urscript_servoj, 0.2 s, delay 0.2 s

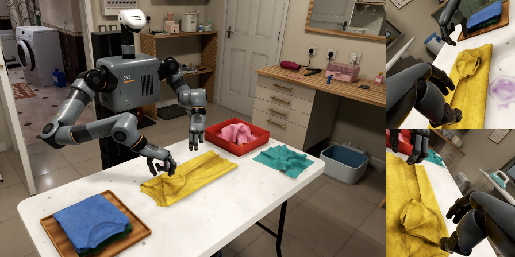R joints 20 53 -14 115 69 -67 -10, 577 -210 108, 9 10 -99, 68 72 14, 40, tips 16 19 123, 26 75 125, 6 75 125, -13 40 67. L joints 24 23 -31 125 33 -87 10, 507 21 111, 5 -4 -100, -70 71 -7, 40, tips 17 -19 124, 26 -75 125, 6 -75 125, -13 -40 66. Torso joints 538. Base. Camera 1312 -777 735, -64 63 -43, 69 72 4
servoj([0.3546, 0.9259, -0.2519, 2.0092, 1.2079, -1.1607, -0.1669]) # right
rq_move(150) # right
set_thumb([0.016, 0.019, 0.123]) # right
set_index([0.026, 0.075, 0.125]) # right
set_middle([0.006, 0.075, 0.125]) # right
set_ring([-0.013, 0.040, 0.067]) # right
servoj([0.4187, 0.4071, -0.5361, 2.1897, 0.5739, -1.5100, 0.1717]) # left
rq_move(149) # left
set_thumb([0.017, -0.019, 0.124]) # left
set_index([0.026, -0.075, 0.125]) # left
set_middle([0.006, -0.075, 0.125]) # left
set_ring([-0.013, -0.040, 0.066]) # left
set_torso([0.538])
set_base([0.000, 0.000, 0.0000])

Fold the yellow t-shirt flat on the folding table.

servoj([0.5116, 0.8879, -0.2802, 1.7388, 1.4477, -1.2470, -0.5529]) # right
rq_move(149) # right
set_thumb([0.017, 0.019, 0.123]) # right
set_index([0.026, 0.074, 0.125]) # right
set_middle([0.006, 0.074, 0.125]) # right
servoj([0.5733, 0.3122, -0.6477, 2.0411, 0.6699, -1.4989, 0.0886]) # left
set_thumb([0.016, -0.019, 0.124]) # left
set_index([0.026, -0.074, 0.125]) # left
set_middle([0.006, -0.074, 0.125]) # left
set_ring([-0.013, -0.040, 0.065]) # left
